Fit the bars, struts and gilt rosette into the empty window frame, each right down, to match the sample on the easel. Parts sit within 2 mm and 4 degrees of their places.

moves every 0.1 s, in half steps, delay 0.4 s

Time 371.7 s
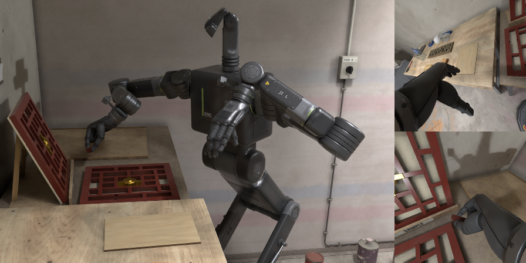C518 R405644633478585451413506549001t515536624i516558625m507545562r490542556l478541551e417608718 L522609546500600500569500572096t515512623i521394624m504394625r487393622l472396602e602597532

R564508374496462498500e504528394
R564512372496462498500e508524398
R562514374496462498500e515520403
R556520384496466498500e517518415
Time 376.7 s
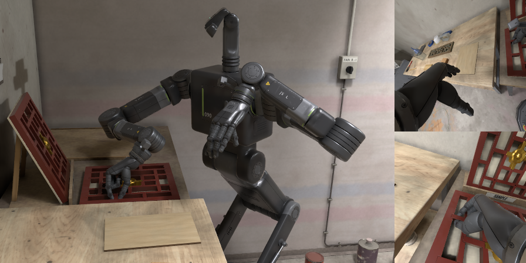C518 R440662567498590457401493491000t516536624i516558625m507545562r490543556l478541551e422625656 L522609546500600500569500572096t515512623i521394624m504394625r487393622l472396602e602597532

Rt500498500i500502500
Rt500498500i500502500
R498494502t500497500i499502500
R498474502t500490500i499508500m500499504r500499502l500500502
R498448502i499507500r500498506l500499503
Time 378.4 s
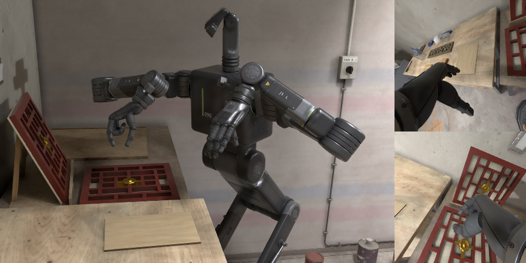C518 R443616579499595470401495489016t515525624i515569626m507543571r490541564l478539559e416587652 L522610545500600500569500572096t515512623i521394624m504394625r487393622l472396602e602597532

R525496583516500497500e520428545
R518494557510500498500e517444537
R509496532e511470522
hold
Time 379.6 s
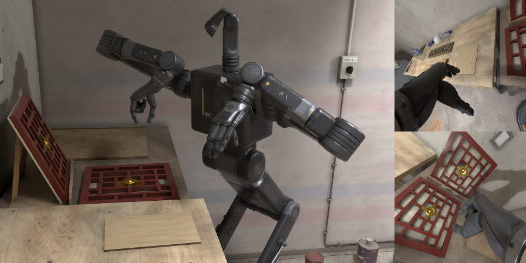C518 R456610617500600500401500487016t515525624i515569626m506543574r490540566l479539559e420552669 L522609546500600500569500572096t515512623i521394624m504394625r487393622l472396602e602597532

hold
hold
hold
hold
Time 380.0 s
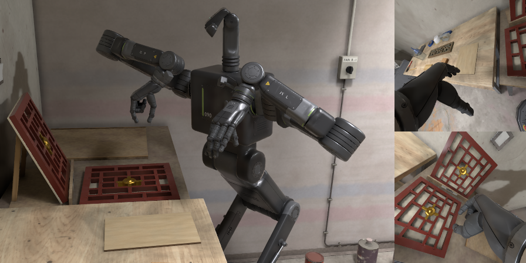C518 R456610617500600500401500487016t515525624i515569626m506543574r490540566l479539559e420552669 L522609546500600500569500572096t515512623i521394624m504394625r487393622l472396602e602597532

hold
hold
hold
hold
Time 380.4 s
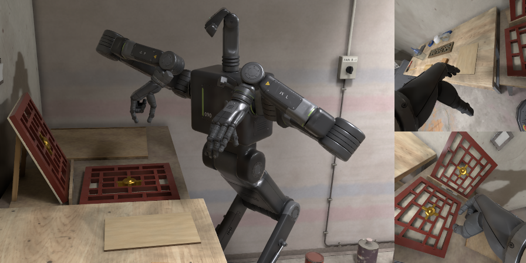C518 R456610617500600500401500487016t515525624i515569626m506543574r490540566l479539559e420552669 L522609546500600500569500572096t515512623i521394624m504394625r487393622l472396602e602597532

done
